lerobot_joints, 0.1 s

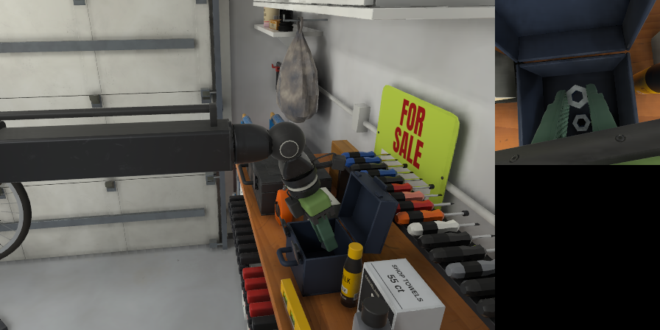R joints 91 377 3 -67 169, 43 -999 88, 5 -40 -92, -99 -15 2, 25. Torso joints 803. Camera -609 -743 565, 91 -12 -40, -13 -99 -1
{"j1.pos": 91.2, "j2.pos": 377.4, "j3.pos": 3.5, "j4.pos": -66.6, "j5.pos": 169.1, "grip.pos": 23, "t1.pos": 802.8}

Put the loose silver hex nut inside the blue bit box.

{"j1.pos": 91.1, "j2.pos": 378.0, "j3.pos": 3.4, "j4.pos": -66.7, "j5.pos": 169.2, "grip.pos": 0, "t1.pos": 775.0}
